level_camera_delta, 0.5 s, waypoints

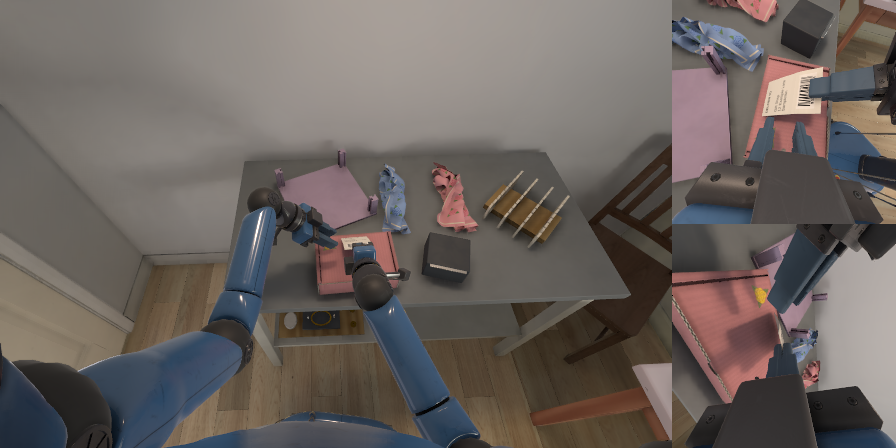R 59 742 452, -7 57 82, -6 -82 57, 0. L -14 747 486, 67 74 7, 10 0 -99, 29. Base. Camera 891, 0 81 58, 100 0 0

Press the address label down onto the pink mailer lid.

R502552476500500501499 L565530505500500500500 B500500500
